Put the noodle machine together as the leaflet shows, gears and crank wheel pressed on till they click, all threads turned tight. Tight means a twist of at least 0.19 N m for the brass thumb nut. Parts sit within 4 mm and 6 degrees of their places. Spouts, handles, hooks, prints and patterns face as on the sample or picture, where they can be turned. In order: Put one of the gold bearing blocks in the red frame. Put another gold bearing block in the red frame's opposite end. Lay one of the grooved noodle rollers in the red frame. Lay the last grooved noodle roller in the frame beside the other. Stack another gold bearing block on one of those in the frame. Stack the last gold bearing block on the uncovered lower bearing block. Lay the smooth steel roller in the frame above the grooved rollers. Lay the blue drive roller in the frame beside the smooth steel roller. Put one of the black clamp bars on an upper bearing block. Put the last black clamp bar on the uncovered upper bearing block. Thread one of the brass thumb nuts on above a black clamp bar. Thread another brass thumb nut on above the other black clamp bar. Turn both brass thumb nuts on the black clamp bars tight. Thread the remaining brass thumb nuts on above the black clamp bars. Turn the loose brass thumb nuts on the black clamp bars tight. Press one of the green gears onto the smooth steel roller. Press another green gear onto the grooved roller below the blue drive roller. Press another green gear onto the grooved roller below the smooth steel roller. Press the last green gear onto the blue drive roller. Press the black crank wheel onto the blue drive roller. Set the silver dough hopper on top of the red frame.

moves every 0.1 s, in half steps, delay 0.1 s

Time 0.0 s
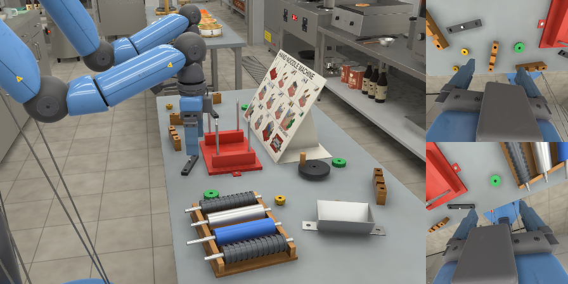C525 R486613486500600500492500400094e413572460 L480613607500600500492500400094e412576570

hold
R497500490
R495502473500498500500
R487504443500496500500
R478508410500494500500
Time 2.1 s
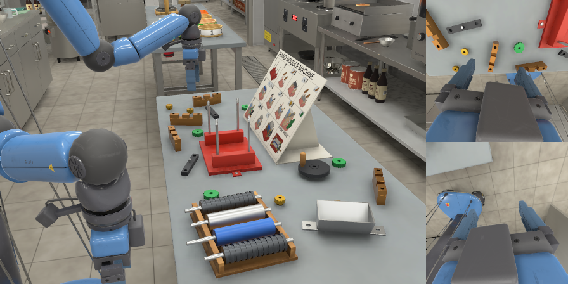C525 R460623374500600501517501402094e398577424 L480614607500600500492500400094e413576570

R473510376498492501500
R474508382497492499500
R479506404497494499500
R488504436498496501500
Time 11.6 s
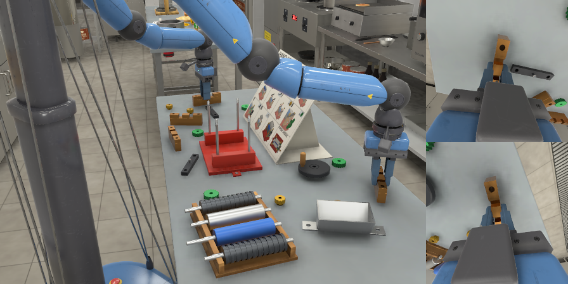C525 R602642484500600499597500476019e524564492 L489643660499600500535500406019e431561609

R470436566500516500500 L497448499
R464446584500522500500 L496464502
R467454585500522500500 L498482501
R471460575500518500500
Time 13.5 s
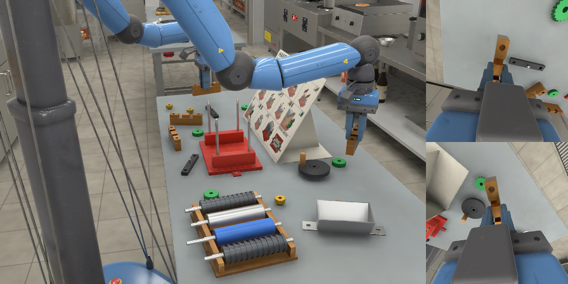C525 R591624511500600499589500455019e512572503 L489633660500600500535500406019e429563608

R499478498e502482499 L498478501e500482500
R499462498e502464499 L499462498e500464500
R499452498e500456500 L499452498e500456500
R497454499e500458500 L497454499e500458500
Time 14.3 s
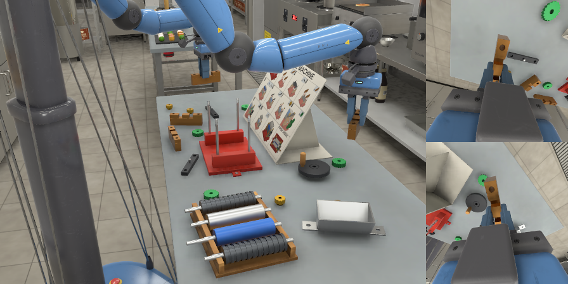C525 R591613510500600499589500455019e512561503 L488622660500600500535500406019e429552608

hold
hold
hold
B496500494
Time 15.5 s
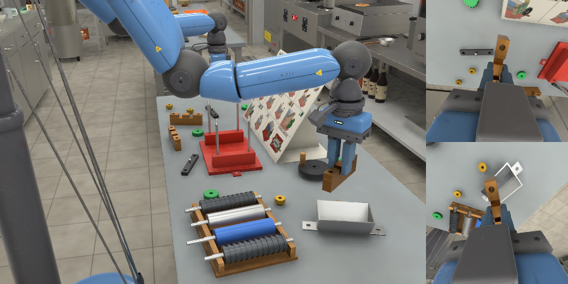C525 R560613442500600500573500432019e485561461 L502621614500600500508500400019e431552583

B459504443
B466503453
B476501466
B487500481
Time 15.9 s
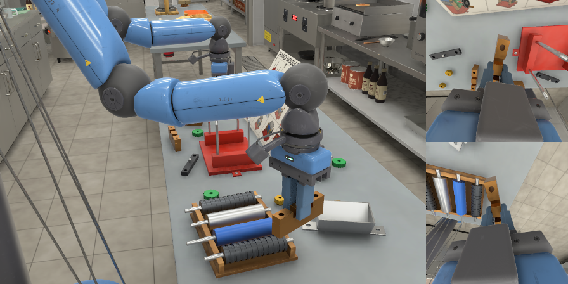C525 R532613408500600500561500421019e460561437 L503621587500600500491500400019e428552567

hold
hold
hold
hold
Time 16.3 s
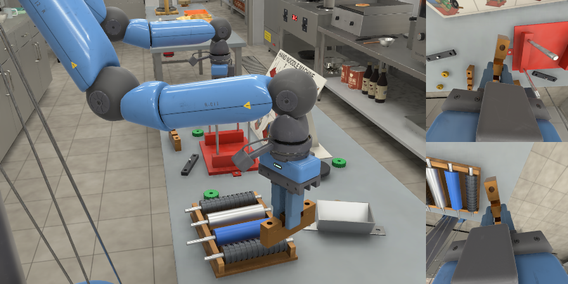C525 R530613404500600499560500420019e455561433 L504622584500600500489500401019e427552564

hold
hold
hold
hold
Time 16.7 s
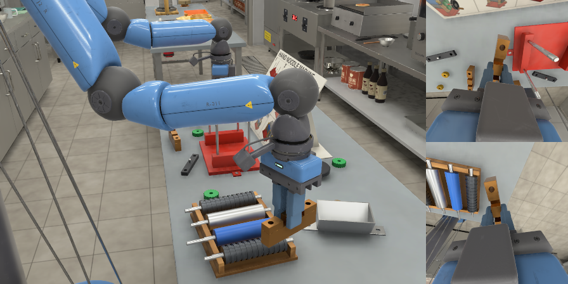C525 R529613404500600499560500420019e455561433 L504621584500600500489500401019e428552564

hold
hold
L499486494500496500500
L495472482500492500500
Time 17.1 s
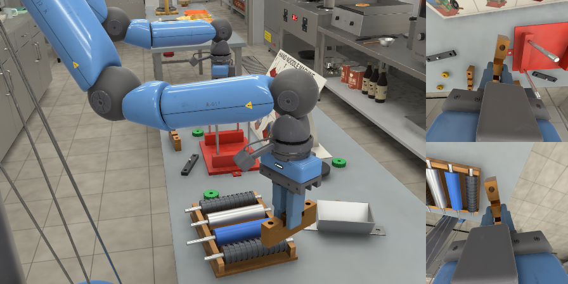C525 R530613404500600499560500420019e455561433 L504622584499600500490500401019e427552564

L492454468500486500500
L490440457500480500500
L493438454500478500500
L494444460500480500500
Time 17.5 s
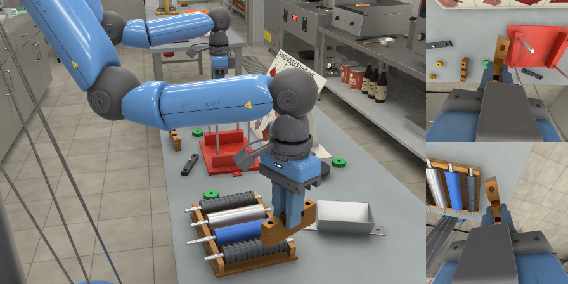C525 R529613404500600499560500420019e455561433 L503612577499600500502500400019e425555561

L496454468500484500500
L495464475500488500500
L497476481499492498500
L496488489499494498500
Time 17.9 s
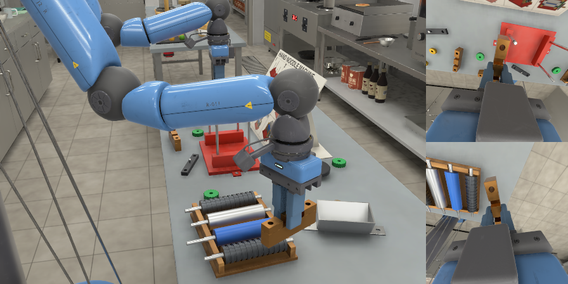C525 R530613404500600499560500420019e455561433 L502603570499600500513500401019e424556557

hold
hold
hold
hold
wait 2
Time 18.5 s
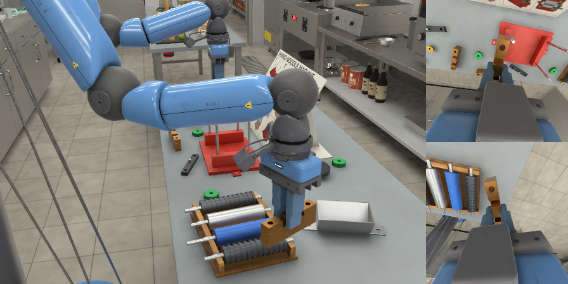C525 R530613404500600499560500420019e455561433 L502603569500600500515500401019e424556557

hold
hold
hold
L496494497
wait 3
L503496485
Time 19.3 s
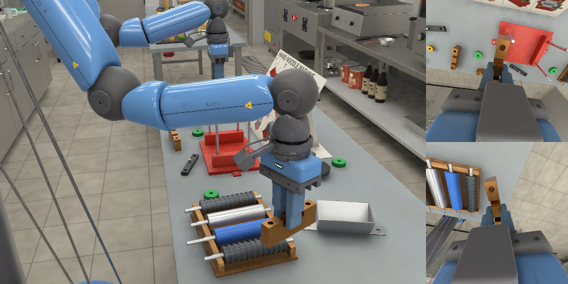C525 R530613404500600499560500420019e455561433 L502602569500600500515500401019e424556557

L504496470500498500500
L505500468
L505506472
L502512483
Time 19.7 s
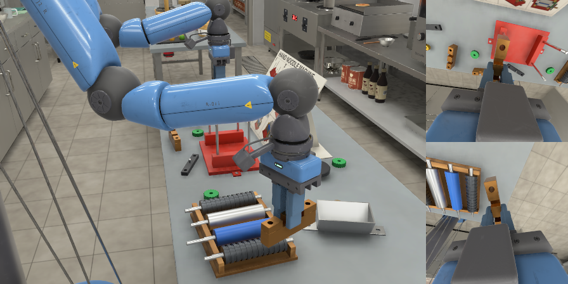C525 R530613404500600499560500420019e455561433 L503603564500600500516500401019e424556555

L498516496500500500500
L496516502
L496520502
L496528502
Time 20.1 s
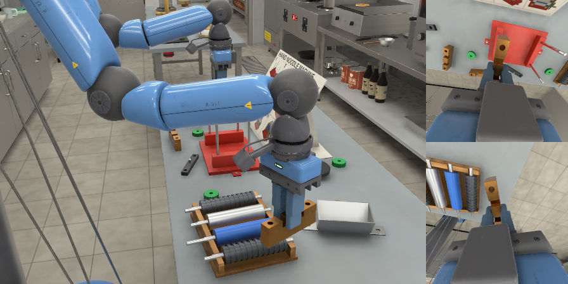C525 R529613404500600499560500420019e455561433 L504605561499600500516500401019e425556554

L496534502
hold
hold
L496524502
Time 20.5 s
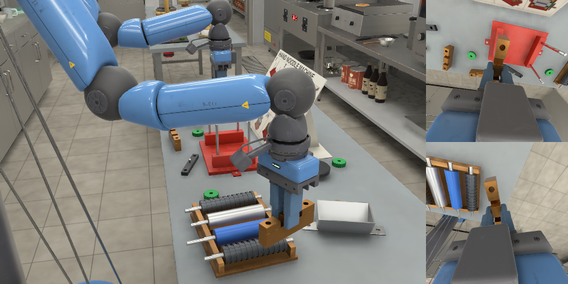C525 R529613404500600500560500420019e455561433 L504605561500600501516501401019e425555554

L496514502
L496498502
L496484505
L494478519
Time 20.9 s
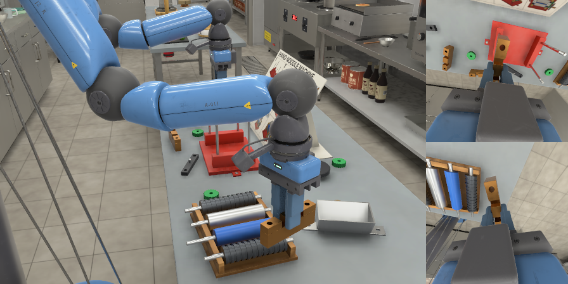C525 R529613404500600499560500420019e455561433 L504605561500600500516500401019e425556554

L492478532
L489486534
L492492527
L495496516
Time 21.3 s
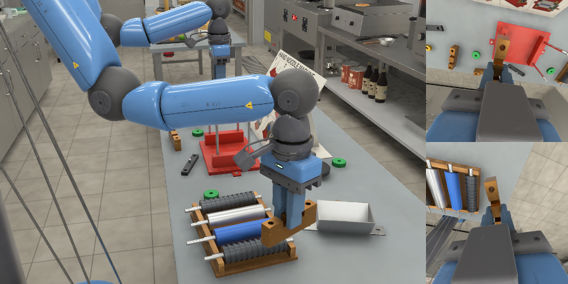C525 R530613404500600499560500420019e455561433 L503602567499600500516500401019e425556556

hold
hold
hold
hold
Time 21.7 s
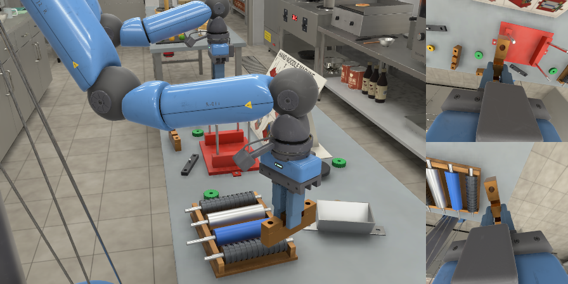C525 R530613404500600499560500420019e455561433 L502602569499600500516500401019e424556557

hold
hold
hold
hold
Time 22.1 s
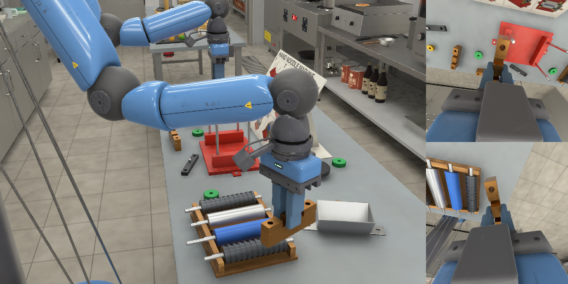C525 R530613404500600499560500420019e455561433 L502602569499600500516500401019e424556557

hold
hold
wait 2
L501496486
L504498470
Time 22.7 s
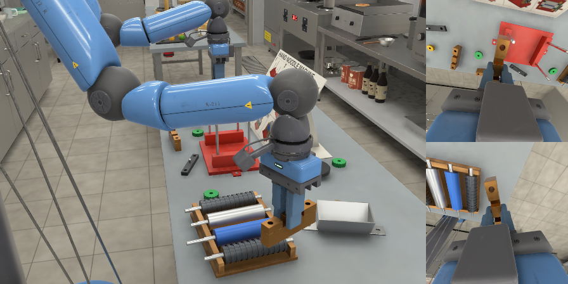C525 R530613404500600499560500420019e455561433 L502602569499600500516500401019e424556557

L507502467
L505508472
L502512483499500498500
L497516495
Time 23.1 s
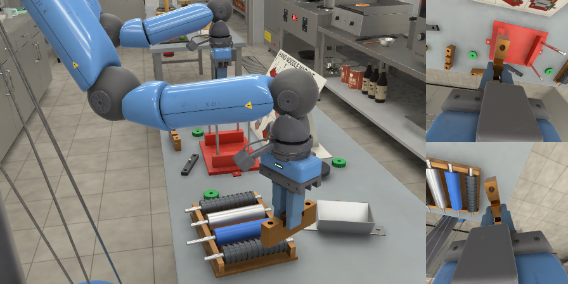C525 R530613404500600499560500420019e455561433 L504604562499600500516500401019e425555554

L496518500
L498518501
L500516500
L498512501
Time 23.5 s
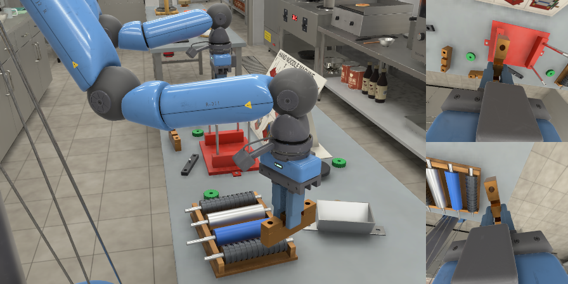C525 R529613404500600499560500420019e455561433 L504609562500600500516500401019e424556554

hold
hold
L497496499
hold
L498498501
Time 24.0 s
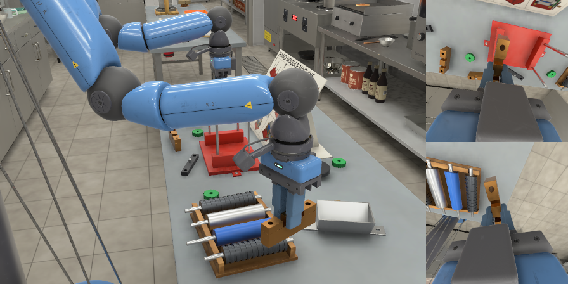C525 R530613404500600499560500420019e455561433 L504610562500600500516500401019e424556554

L498508501
L500522500
L498540501
L498550501
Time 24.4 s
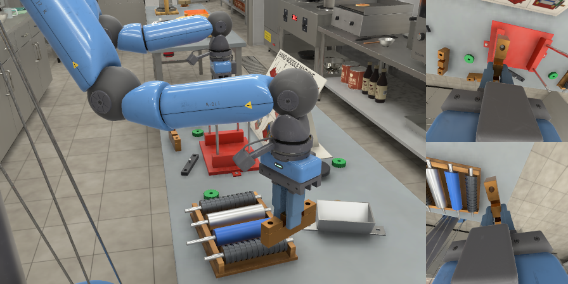C525 R530613404500600499560500420019e455561433 L504615562500600500516500401019e424556554

L498554501
L498552501
L498546501
L497536499
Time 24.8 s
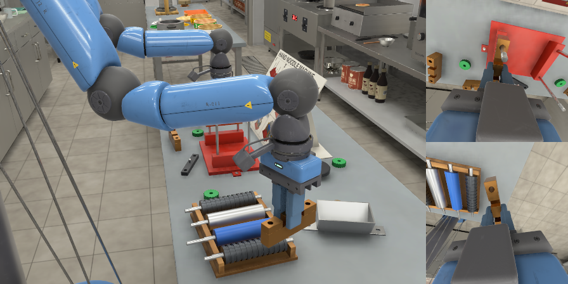C525 R530613404500600499560500420019e455561433 L504627562500600500516500401019e425556554

L498522501
L498510501
L498502501
hold
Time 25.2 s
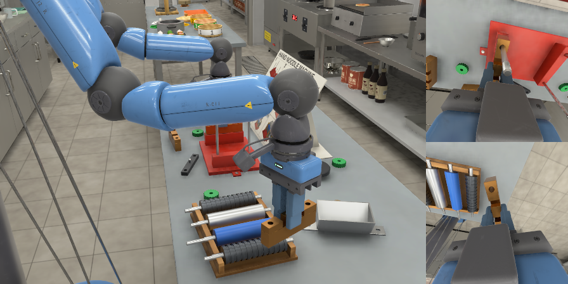C525 R530613404500600499560500420019e455561433 L504633562500600500516500401019e426555554

hold
L498500501500500500517
hold
hold
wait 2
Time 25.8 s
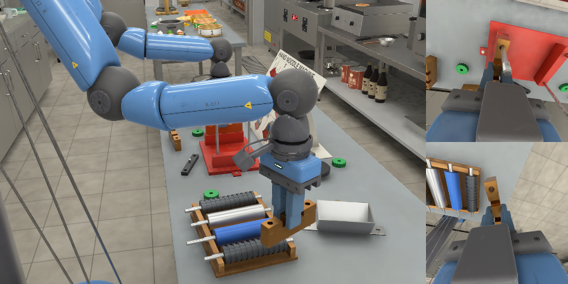C525 R529613404500600499560500420019e455561433 L504633562500600500516500401025e426554554

hold
hold
hold
R495494516500502500500 L497484499
R492492536500504500500 L498466501
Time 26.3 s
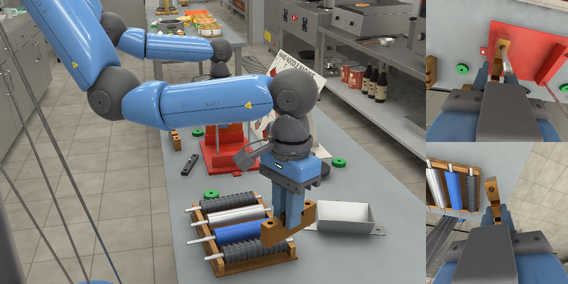C525 R529613405500600499560500420019e455561433 L504632562500600500516500401036e426554555

R486490567500508500500 L498444501
R483486594500512500500 L498428501
R480484614500514500500 L498420501
R478484622500514500500 L494420506500504500500
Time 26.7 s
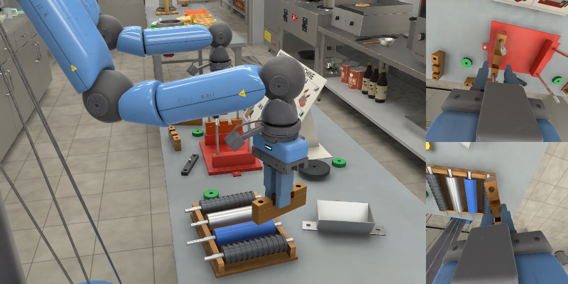C525 R527611421500600499554499416019e451564439 L504619562500600500516500401036e424556554

R479484623502514499500 L471438527501522502500
R479484623502516499500 L448462551504542503500
R479484623500516500500 L429502557504556503500
R478484622500514500500 L420536553502562504500
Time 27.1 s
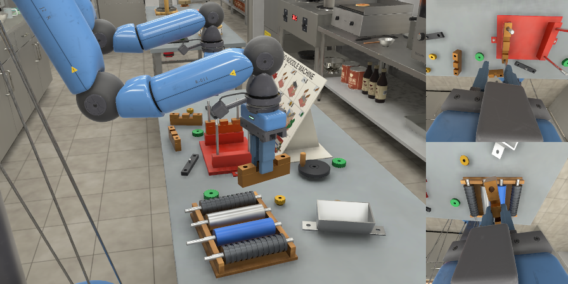C525 R522608448500600499544499410019e445567448 L496608570500600501494501400036e419559556

R477484624503514501500 L419556544501562502500
R477484624503516501500 L425560539500560500500
R481484622502516499500 L432552535498554501500
R481484622502514499500 L443538534498546501500
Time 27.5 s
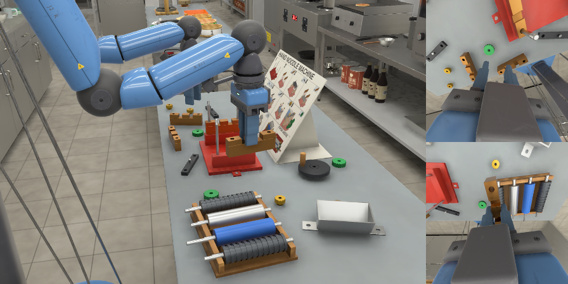C525 R517605475500600499533499406019e443568456 L479620579500600502450501413036e404567557

R481486620500514500500 L457524530500536500500
R481486615500514500500 L466516525500528500500
R483486603503512501500 L477510520498518501500
R486488587503510501500 L486504512498510501500
